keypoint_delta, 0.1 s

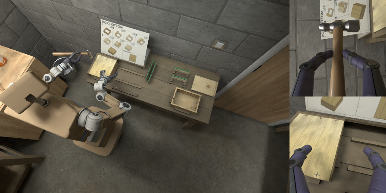R -316 1272 640, 13 58 80, 99 1 -17, 110, tips 0 -63 147, 0 63 147. L -550 1175 759, 72 0 69, 0 100 0, 15, tips 0 16 146, 0 -16 146. Base. Camera 1385, -1 95 31, 100 1 0

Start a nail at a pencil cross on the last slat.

R539508446495472506472476529t500506499i500490499 L501499499500485500500514499t500475488i500540474 B500500500
